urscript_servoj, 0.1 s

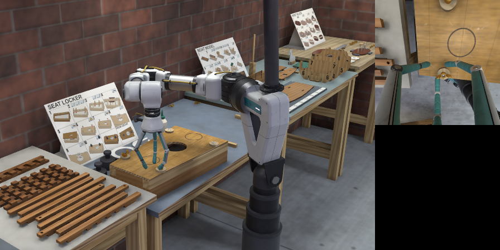R joints 93 49 -78 117 -88 99 66, 428 -135 127, 0 0 -100, -100 -3 0, 47, tips 0 -29 200, 25 15 199, -27 15 200. Torso joints 280. Base. Camera 995 1454 971, -38 -85 -37, -92 40 1
servoj([1.6161, 0.8541, -1.3676, 2.0409, -1.5276, 1.7314, 1.1582])
rq_move(187)
set_thumb([0.000, -0.029, 0.200])
set_index([0.025, 0.015, 0.199])
set_middle([-0.027, 0.015, 0.200])
set_torso([0.280])
set_base([0.000, 0.000, 0.0000])

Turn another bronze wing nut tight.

servoj([1.6155, 0.8744, -1.3664, 2.0468, -1.5293, 1.7348, 1.2411])
rq_move(208)
set_thumb([0.000, -0.029, 0.199])
set_index([0.025, 0.014, 0.199])
set_middle([-0.015, 0.007, 0.196])
set_base([0.000, 0.000, 0.0001])
